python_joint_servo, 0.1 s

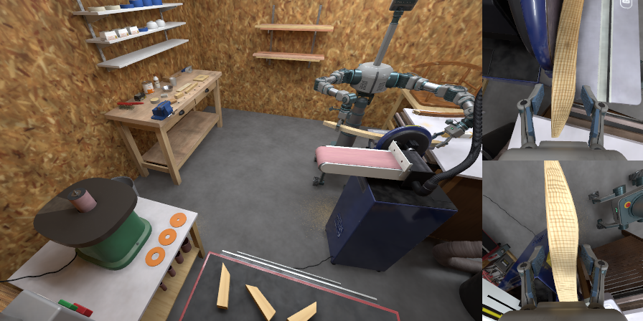R joints 95 36 -89 75 -89 93 -29, 594 -235 995, 0 0 -100, -93 38 0, 66. L joints 98 47 -101 55 -50 75 -75, 637 326 1006, 13 -56 -82, -98 -21 -1, 66. Torso joints 357. Base. Camera 1977 -527 1764, -72 -24 -66, -30 95 -2
right.servo_j([1.655, 0.636, -1.548, 1.316, -1.549, 1.619, -0.504])
right.gripper.move(0.066)
left.servo_j([1.707, 0.813, -1.757, 0.965, -0.867, 1.311, -1.315])
left.gripper.move(0.066)
torso.move(0.357)
base.move(0.000, 0.000, 0.000)

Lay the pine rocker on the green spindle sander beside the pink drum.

right.servo_j([1.655, 0.637, -1.547, 1.316, -1.550, 1.617, -0.505])
right.gripper.move(0.026)
left.servo_j([1.707, 0.814, -1.757, 0.963, -0.866, 1.313, -1.317])
left.gripper.move(0.026)
